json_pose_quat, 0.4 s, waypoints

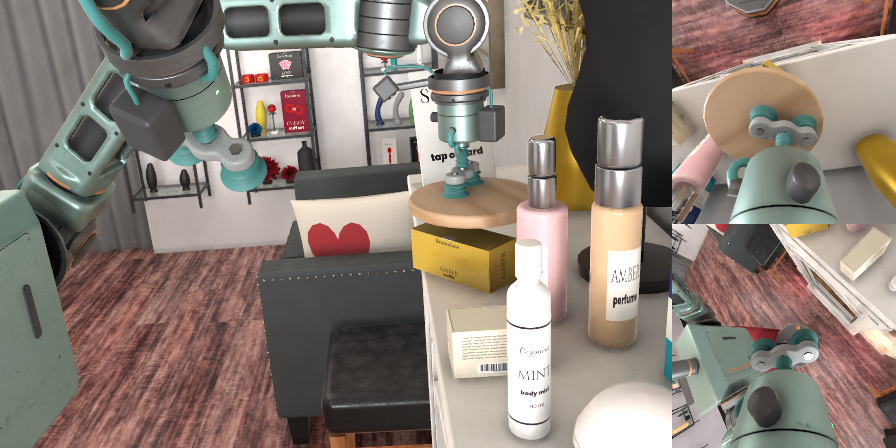R 457 -165 230, -4 62 -78, 87 -36 -33, 40. L 642 171 91, -1 0 -100, 40 92 0, 0. Camera 607 -636 347, -14 93 -34, 99 11 -10
{"right": {"position": [0.457, -0.165, 0.230], "rotation": [0.294, -0.811, -0.484, -0.149], "gripper": 0.040}, "left": {"position": [0.642, 0.171, 0.091], "rotation": [0.003, -0.206, -0.979, 0.000], "gripper": 0.000}}

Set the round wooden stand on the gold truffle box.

{"left": {"position": [0.629, 0.158, 0.090], "rotation": [0.002, -0.259, -0.966, 0.001]}}
